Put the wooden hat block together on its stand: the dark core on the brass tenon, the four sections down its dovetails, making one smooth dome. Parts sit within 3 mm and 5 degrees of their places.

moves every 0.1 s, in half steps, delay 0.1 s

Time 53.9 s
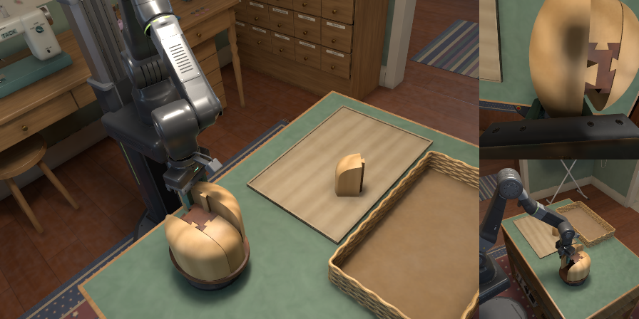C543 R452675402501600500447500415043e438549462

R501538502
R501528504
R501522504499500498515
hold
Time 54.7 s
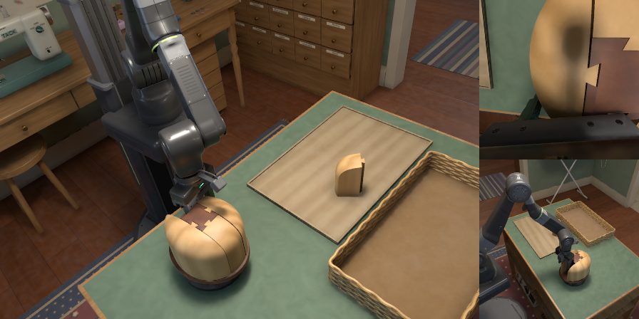C543 R452684402501600499447500415058e440553458

hold
hold
R497482505
R494460506
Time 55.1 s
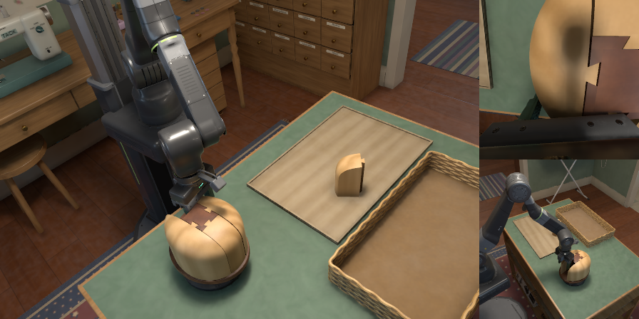C543 R452681403502600499447500415058e439552459

R489438510
R489426512
R495420510498498501500
R507420508496496499500
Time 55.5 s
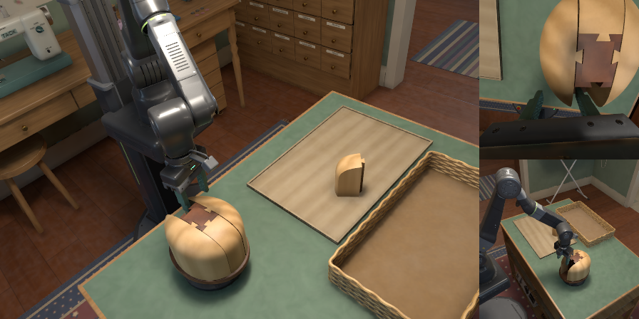C543 R450667404502600498447499415058e433544469

R534430508490494495500
R563444507485490492500
R588468505482486489500
R601490505481486487500
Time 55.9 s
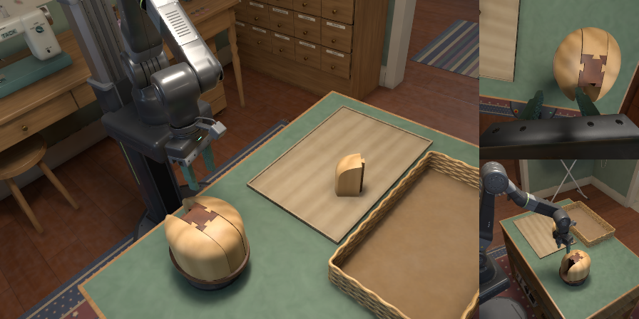C543 R463654405507599488453493412058e433540480

R604502508483486487500
R606508514484486484500
R606512520488486483500
R603512525491486486500
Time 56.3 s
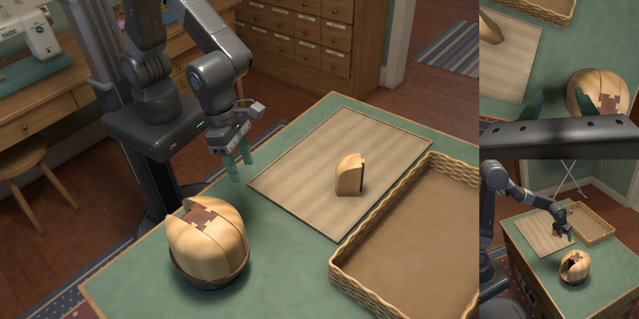C543 R486655408520596478462487408058e440541482

R600512530496486487500
R600514537498486486500
R598516542502484487500
R595516547505484490500
